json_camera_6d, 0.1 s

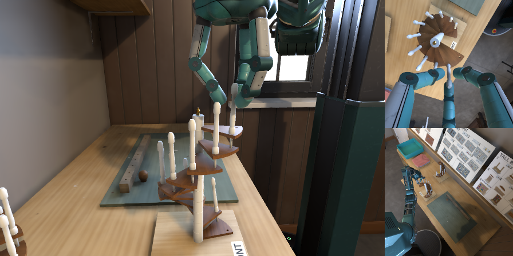R 56 -46 305, 2 95 30, 100 -1 -5, 19, tips 0 -18 152, 15 9 153, -16 9 152. Base. Camera 337, -1 -96 -28
{"arm": {"position": [0.056, -0.046, 0.305], "rotation": [0.050, -0.300, 0.953, 0.998, -0.008, -0.055], "gripper": 0.019, "thumb": [0.000, -0.018, 0.152], "index": [0.015, 0.009, 0.153], "middle": [-0.016, 0.009, 0.152]}, "base": [0.000, 0.000, 0.000]}

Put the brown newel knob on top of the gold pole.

{"arm": {"position": [0.056, -0.052, 0.303], "rotation": [0.050, -0.300, 0.953, 0.998, -0.008, -0.055], "gripper": 0.020, "thumb": [0.000, -0.018, 0.152], "index": [0.015, 0.009, 0.153], "middle": [-0.015, 0.009, 0.152]}, "base": [0.000, 0.000, 0.000]}
